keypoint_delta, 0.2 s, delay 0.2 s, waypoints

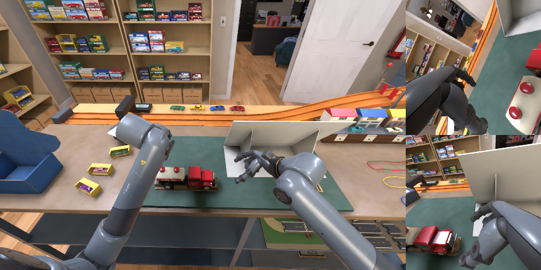R 127 473 370, -67 74 5, 21 11 97, 50, tips 17 1 124, 28 91 125, 6 44 75, -13 40 66. L -168 440 450, -30 94 19, -39 6 -92, 48, tips 17 -3 122, 28 -91 124, 6 -44 75, -13 -40 67. Base. Camera 617, 0 65 76, 100 0 0

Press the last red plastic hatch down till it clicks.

R500500501501501504498499495t500501500i500500500m500500500r500500500 L400460520498500496502500504t500502502i500500500m500500498r500500498
